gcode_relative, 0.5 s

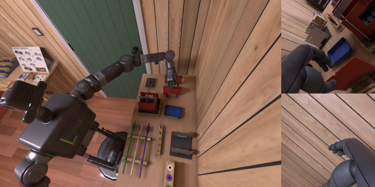R 410 -193 452, 17 98 11, 96 -19 19, 96, tips 15 -12 123, 21 106 124, 4 106 125, -13 107 122, -28 104 102. L 478 546 147, 27 -6 -96, -11 99 -10, 26, tips 15 -26 124, 24 -67 125, 6 -67 126, -10 -40 66, -21 -39 60. Base. Camera 590 -54 981, -32 47 -82, 93 33 -17

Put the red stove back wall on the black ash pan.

T1 G91 G1 X-0.3 Y-0.4 Z0.0
T2 G91 G1 X0.8 Y-1.8 Z-11.5 A0.0 B0.0 C0.0 S15.5
T2 M100 (thumb) 0.0 -4.9 0.0
T2 M100 (index) 0.9 3.2 -0.1
T2 M100 (middle) 0.0 6.0 0.0
